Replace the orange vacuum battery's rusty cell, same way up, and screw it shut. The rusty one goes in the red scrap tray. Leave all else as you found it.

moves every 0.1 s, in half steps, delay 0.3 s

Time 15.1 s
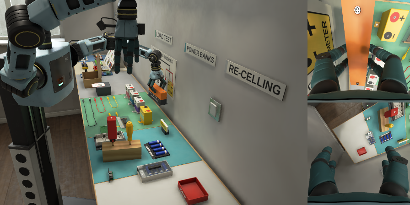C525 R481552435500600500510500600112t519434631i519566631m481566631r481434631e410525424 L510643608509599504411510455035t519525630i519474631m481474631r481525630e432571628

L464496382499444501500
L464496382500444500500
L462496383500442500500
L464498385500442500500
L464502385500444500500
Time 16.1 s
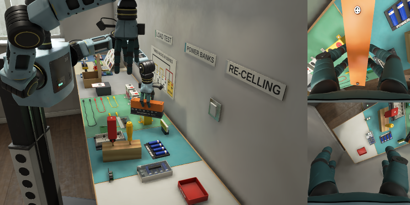C525 R481552435500600500510500600112t519434631i519566631m481566631r481434631e410526424 L495645557502599510476511403035t519525630i519474631m481474631r481525630e448566610

hold
hold
hold
hold
hold
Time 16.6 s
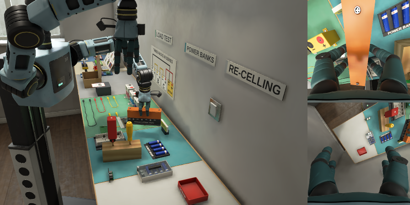C525 R481553435500600500510500600112t519434631i519566631m481566631r481434631e410525424 L492652547501599511493511401035t519525630i519474631m481474631r481525630e453568601

L497518500
L494542500499500501500
L494560500
L497564500
L497562500
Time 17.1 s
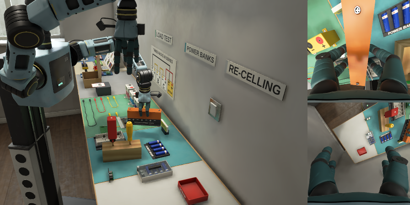C525 R481553434500600500510500600112t519434631i519566631m481566631r481434631e410525424 L492654547501599511493511401035t519525630i519474631m481474631r481525630e453568601

L496558501
L494546500
L497532500
L497518500
L497512500
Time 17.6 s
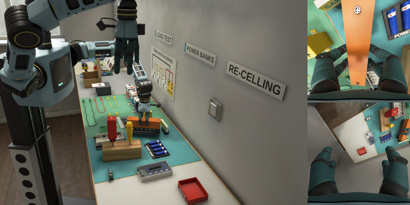C525 R481553435500600500510500600112t519434631i519566631m481566631r481434631e410525424 L492669547500599510492510401035t519525630i519474631m481474631r481525630e455576598

hold
hold
hold
L499500501t500485496i500525491m500525491r500476492
Lt500500499i500501500m500499500r500499500
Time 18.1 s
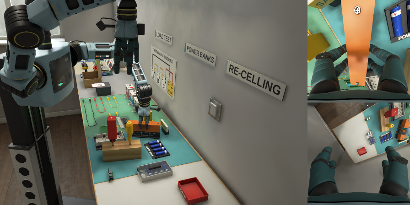C525 R481552435500600500510500600112t519434631i519566631m481566631r481434631e410525424 L492674547501599510493510401035t519525630i519474631m481474631r481525630e456579597

Lt500502500i500498500m500498500r500502500
Lt500504500i500496500m500496500r500504500
Lt500507501i500493500m500493500r500507500
Lt500508501i500492500m500493500r500508500
Lt500505500i500495500m500495500r500506500
Lt500502500i500498500m500498500r500503500
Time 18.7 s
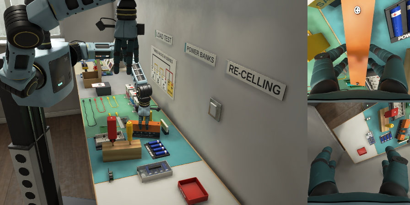C525 R481553434500600500510500600112t519434631i519566631m481566631r481434631e410525424 L492674547501599510493510401042t519529630i519470631m481470631r481529631e456579597

hold
L497498500
hold
hold
L497472497t500506500i500494500m500494500r500506500
L499446496
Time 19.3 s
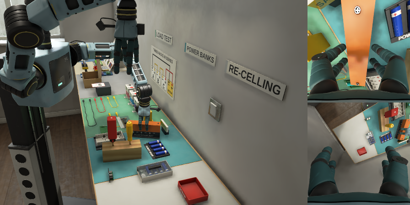C525 R481552434500600500510500600112t519434631i519566631m481566631r481434631e410525424 L492674547501599510492510401054t519535631i519465631m481465631r481535631e456579597

L497422494
L496410493e493452510
L490390487
L488372481500498500500
L483360480
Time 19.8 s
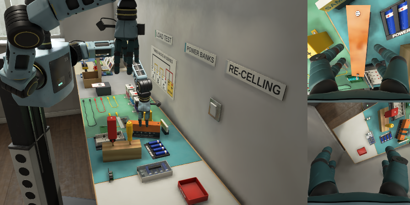C525 R481553434500600500510500600112t519434631i519566631m481566631r481434631e410525424 L492664546501600510493510401065t519541631i519460631m481460631r481540631e455575599

L482354479499496501500
L475356471499496501500
L468366459499494501500e488442484
L447400431497490500500e498452466
L431438406496484501500e506460446
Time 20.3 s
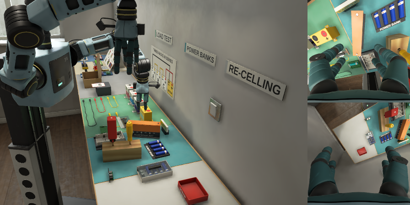C525 R481553434500600500510500600112t519434631i519566631m481566631r481434631e410525424 L489635542501600509494509401065t519541631i519459631m481459631r481540631e452562602

L417472386493482501500
L411490380493480501500
L410498378492480500500
L410500381492482500500
L413504384492482500500
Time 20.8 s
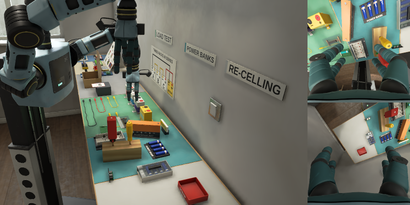C525 R481552434500600500510500600112t519434631i519566631m481566631r481434631e410525424 L476618524501600506504506400065t519541631i519459631m481459631r481540631e451552594

L420510394493484501500
L442528426494488503500e502504431
L467540457
L486534486496496501500
L496518499
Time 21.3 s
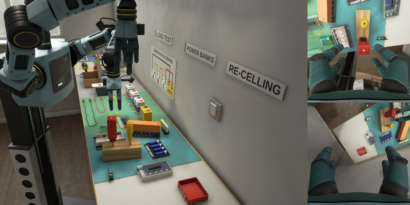C525 R481553434500600500510500600112t519434631i519566631m481566631r481434631e410525424 L458619498501600502517502401065t519541631i519459631m481459631r481541631e454549574

L497506503
hold
hold
hold
hold
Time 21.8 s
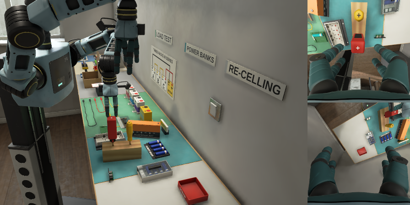C525 R481553435500600500510500600112t519434631i519566631m481566631r481434631e410526424 L455624495500600500520500402065t519541631i519459631m481459631r481541631e454550569

L499500504
hold
hold
L499500504
hold
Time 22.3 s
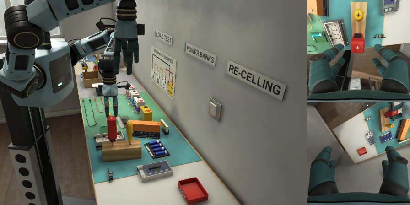C525 R481553434500600500510500600112t519434631i519566631m481566631r481434631e410526424 L455624495500600500519500402065t519541631i519459631m481459631r481541631e454550569

hold
L496528504
L494558506500502500500
L493584504
L496594504
L496594504
L497586503
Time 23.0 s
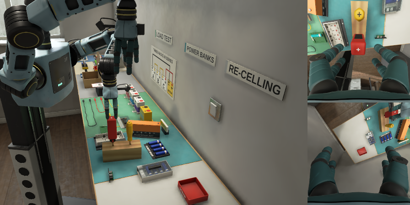C525 R481553434500600500510500600112t519434631i519566631m481566631r481434631e410526424 L455629495500600500519500402065t519541631i519459631m481459631r481541631e455552569

L497568503
L497548503
L497526503
hold
hold
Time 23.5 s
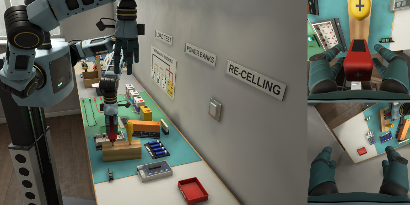C525 R481553434500600500510500600112t519434631i519566631m481566631r481434631e410526424 L454649495500600501519501402065t519541631i519459631m481459631r481541631e457562565

hold
Lt500494500i500505500m500505500r500495500
hold
Li500505500m500505500r500495500
Lt500495500i500505500m500505500r500495500
Lt500495500i500505500m500505500r500495500
